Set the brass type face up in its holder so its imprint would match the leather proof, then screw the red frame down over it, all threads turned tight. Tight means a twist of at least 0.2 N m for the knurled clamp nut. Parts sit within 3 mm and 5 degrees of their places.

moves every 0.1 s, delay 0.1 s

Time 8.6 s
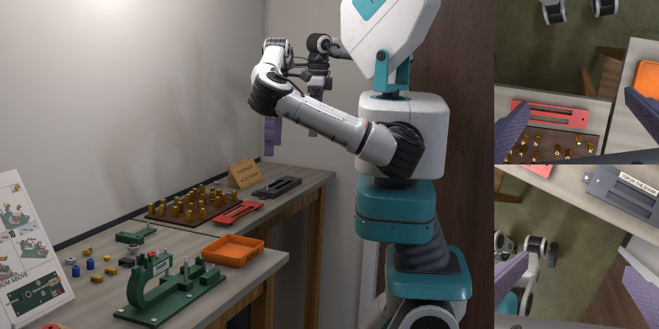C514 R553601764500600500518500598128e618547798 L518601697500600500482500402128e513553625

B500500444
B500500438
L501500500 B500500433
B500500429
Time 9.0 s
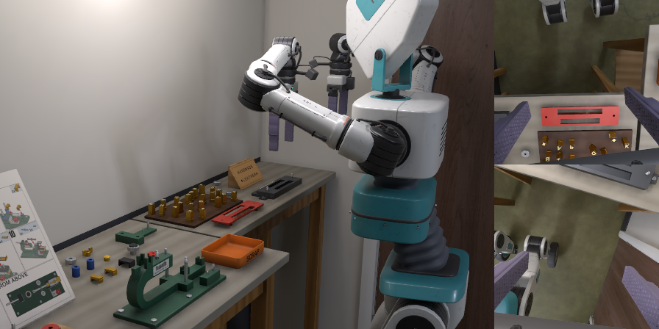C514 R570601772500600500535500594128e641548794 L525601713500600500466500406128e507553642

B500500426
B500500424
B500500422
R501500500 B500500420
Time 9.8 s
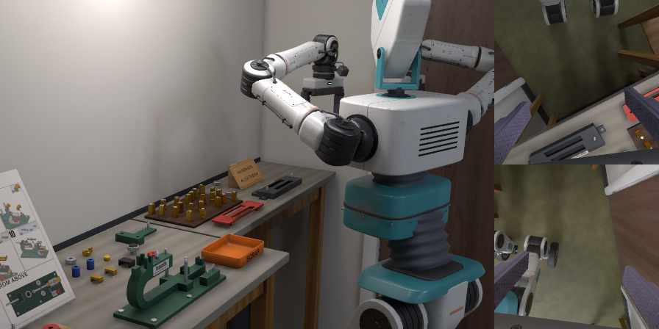C514 R627601776500600500576500565128e696548763 L558601747500600500424500435128e507553691

B500500425
B500500428
B500500431
B500500435
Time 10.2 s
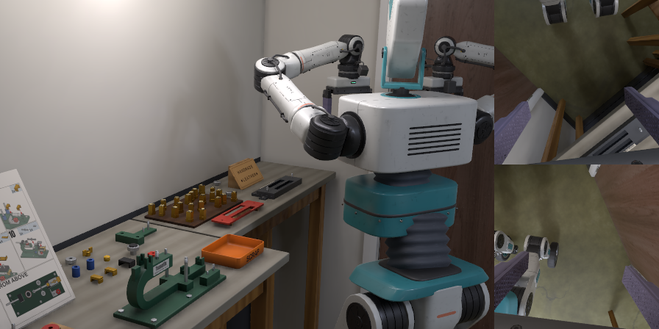C514 R651601769500600500589500545128e716548740 L577601756500600500411500455128e515553714

R499500500 B500500441
B500500447
B500500452
B500500459
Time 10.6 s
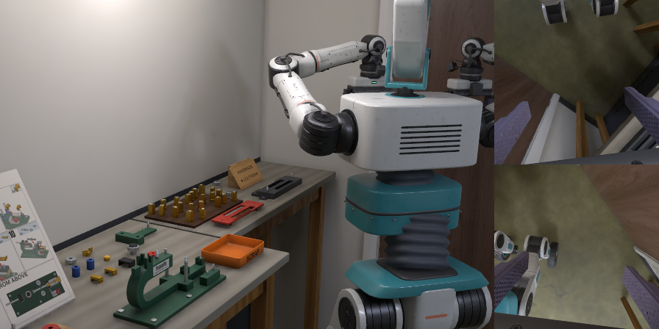C514 R667601760500600500595500530128e727548718 L592601760500600500405500470128e525553731

B500500466
L499500500 B500500473
B500500480
B500500488
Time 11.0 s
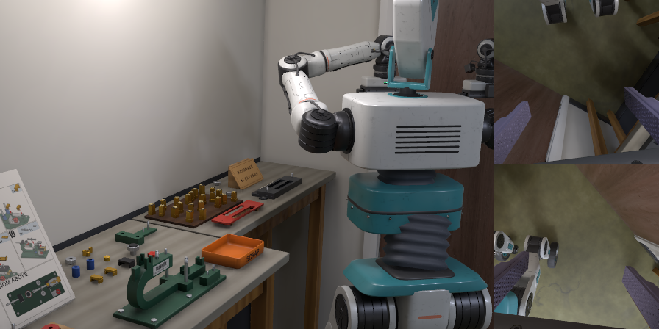C514 R677601753500600500598500519128e732548704 L603601761500600500402500481128e533553739

R499500501 B501500495
B509500499
L499500501 B523500500
B538500500
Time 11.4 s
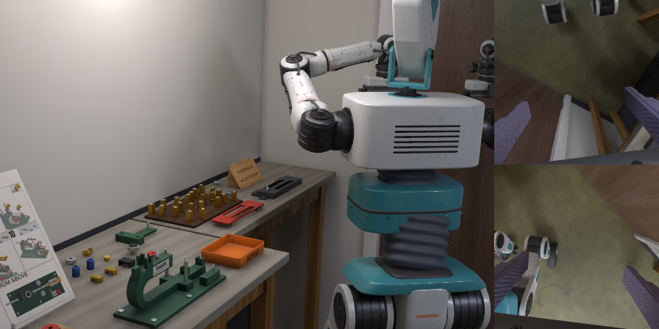C514 R678601754500600501599500517128e732547703 L604601763500600500402500483128e534553742

B549500500
B552500500
B548500500
B539500500
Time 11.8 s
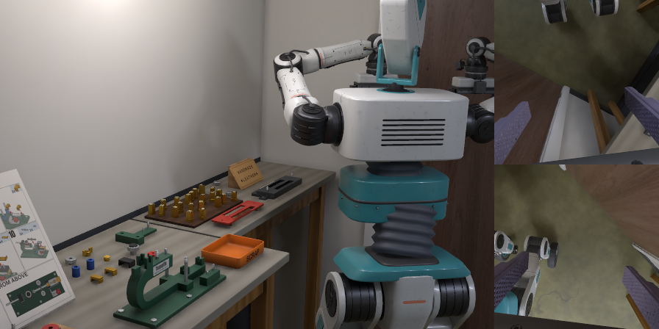C514 R674601776500600500599500517128e729547723 L600601785500600500402500483128e530553762

B525500500
B509500501
B499500509
B498500524
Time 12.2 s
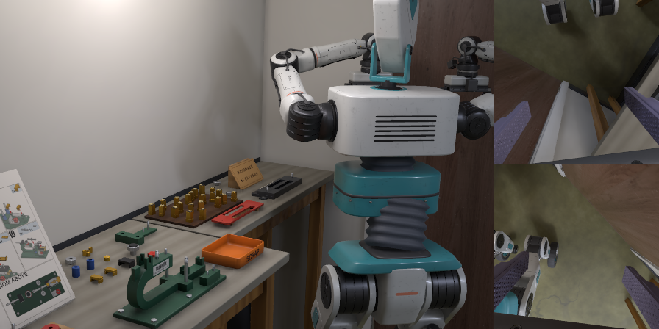C514 R672601785500600500598500518128e727547735 L598601794500600499402500482128e528553774

L499500500 B499500539
B500500552
R499500501 L499500500 B501500561
B501500567
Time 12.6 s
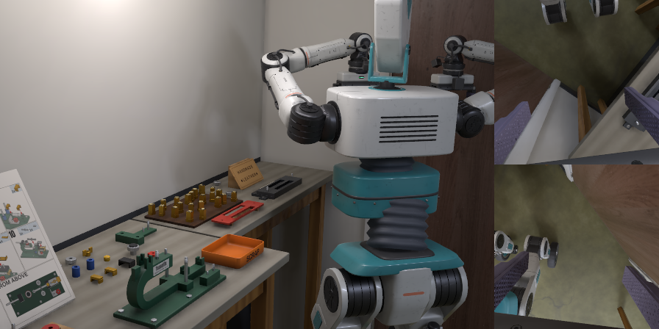C514 R660601793500600500595500530128e722547748 L586601792500600500405500469128e521553765

R499500500 B500500569
B500500566
B500500559
L500500500 B500500550
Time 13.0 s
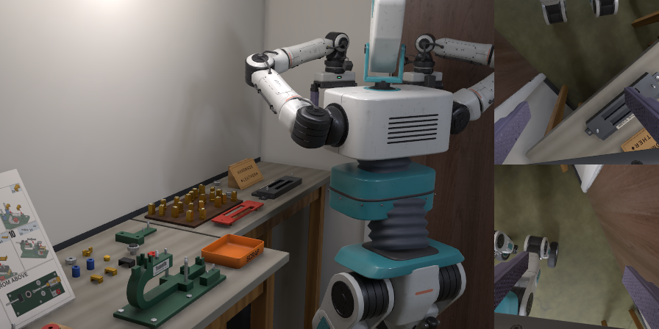C514 R639601803500600500587500550128e709547772 L567601787500600500413500450128e509553746

B500500537
B500500522
R501500500 L501500500
R502500500 L502500501
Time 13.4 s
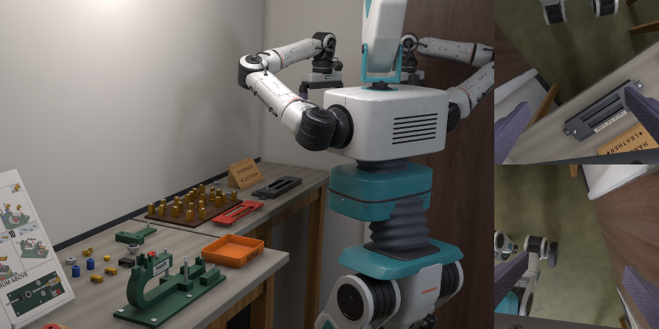C514 R629601807500600500582500558128e700547785 L558601783500600500419500442128e504553735

hold
L500500500
hold
hold
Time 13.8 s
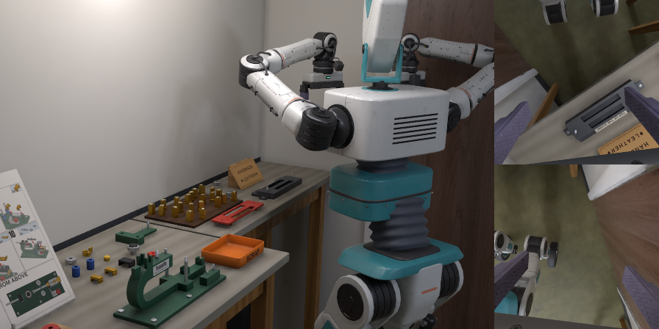C514 R630601807500600500582500558128e700547785 L559601783500600500418500442128e504553735

hold
L494501498500495500500e495494494
L486502494500489500500e489489487
L474503489500481500500e480492480
L463506485500472500500
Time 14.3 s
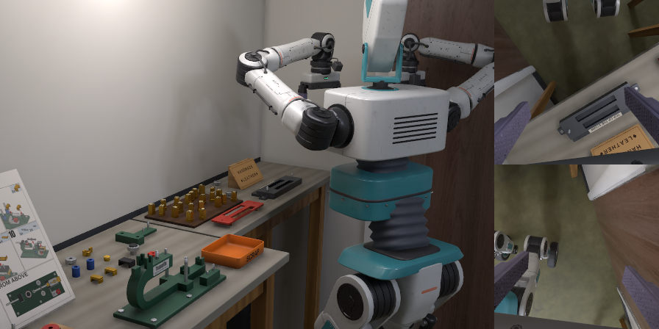C514 R630601807500600500582500558128e700547785 L557601783500600500422500438128e502551732

L453507481500464500500
L446508479500459500500
L444508477500457500500
L444508477499457500500e472503456
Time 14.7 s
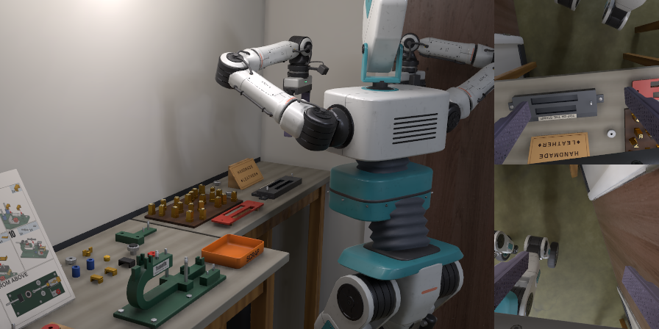C514 R630601807500600500582500558128e700547785 L536605774500600501467501406128e487551718

L444508477499457500500
L444508478500457500500
L444509478500457500500
L445509478499458501500
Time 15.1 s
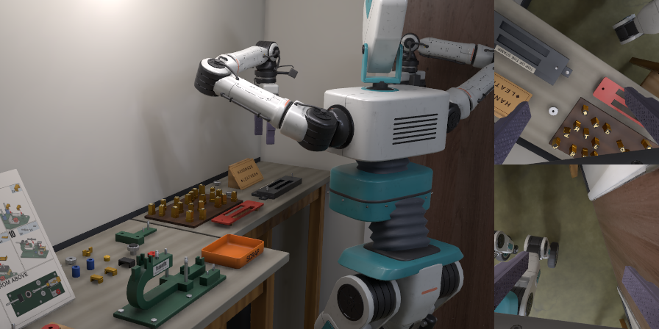C514 R630601807500600500582500558128e700547785 L511608764501600501533501406128e476554698

L450507480499461501500e491506467
L456506482499466501500e494505472
L464506486500473501500e496505479
L474506490500480500500
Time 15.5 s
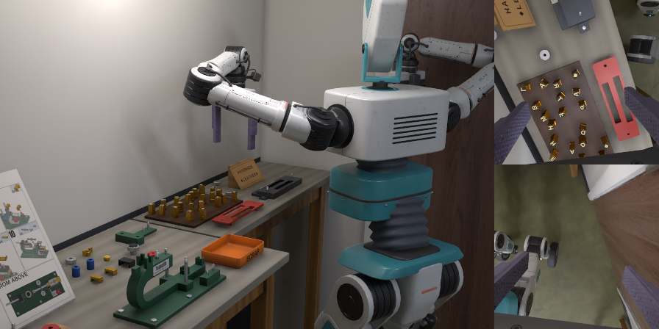C514 R630601807500600500582500558128e700547785 L488612754500600500581500441128e471558682

L485507494500489500500
L494508498499496501500
L499505500
hold
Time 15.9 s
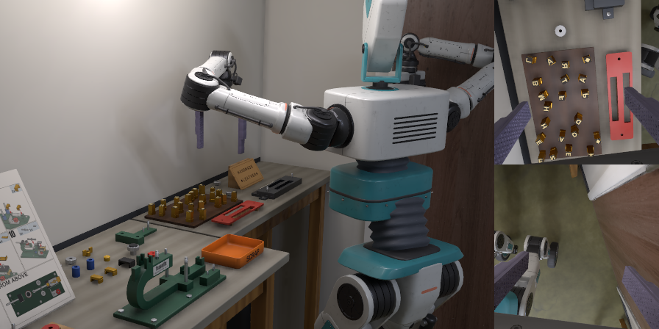C514 R630601806500600500582500558128e700547785 L480615751500600500591500458128e470560678

hold
L495506499501502500460
L488513497501503500460
L478525495500506500460
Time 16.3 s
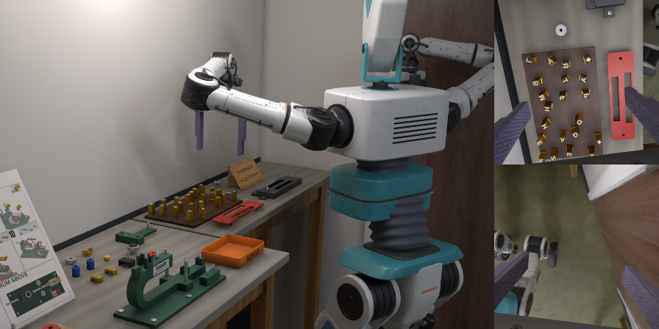C514 R630601807500600500582500558128e700547785 L480616751500600500590500457128e470561678

L469535493500509500500
L463541491500510500500
L462542491500510500500
L468537492500509500500
